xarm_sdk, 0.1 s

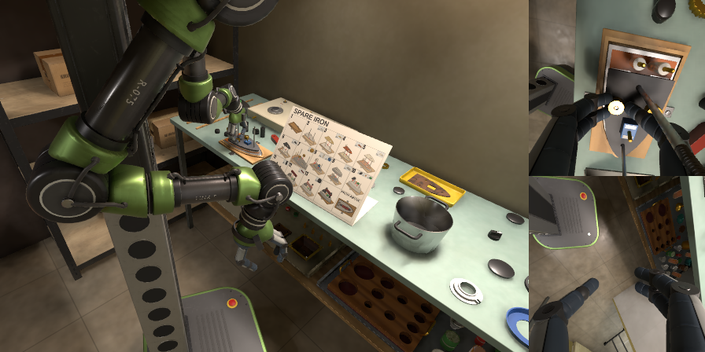R 161 -217 152, 31 1 -95, 95 4 31, 49, tips 0 -34 146, 12 32 147, -12 32 147. L 286 552 55, -1 -2 -100, 86 50 -2, 16, tips 0 19 144, 12 -15 146, -12 -15 146. Base. Camera -28 -694 775, 28 76 -59, 95 -31 4
right.set_servo_cartesian([160.7, -217.0, 151.9, 162.1, 0.1, 92.3])
right.set_gripper_position(332)
right.move_thumb(0.0, -33.9, 145.8)
right.move_index(11.5, 32.5, 146.7)
right.move_middle(-11.5, 32.5, 146.7)
left.set_servo_cartesian([286.2, 551.7, 54.9, -178.8, 0.4, 120.1])
left.set_gripper_position(111)
left.move_thumb(0.0, 18.6, 144.0)
left.move_index(11.5, -14.5, 145.9)
left.move_middle(-11.5, -15.4, 146.0)
base.move(0.0, 0.0, 0.0)

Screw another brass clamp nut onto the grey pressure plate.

right.set_servo_cartesian([160.8, -216.7, 152.0, 162.1, 0.1, 92.3])
right.set_gripper_position(334)
right.move_thumb(0.0, -34.2, 145.9)
right.move_index(11.5, 32.8, 146.7)
right.move_middle(-11.5, 32.8, 146.7)
left.set_servo_cartesian([286.9, 552.7, 54.9, -179.4, 0.0, 140.5])
left.set_gripper_position(109)
left.move_thumb(0.0, 21.7, 145.0)
left.move_index(11.5, -11.5, 146.4)
left.move_middle(-11.5, -12.0, 146.5)
base.move(-0.1, 0.1, 0.0)
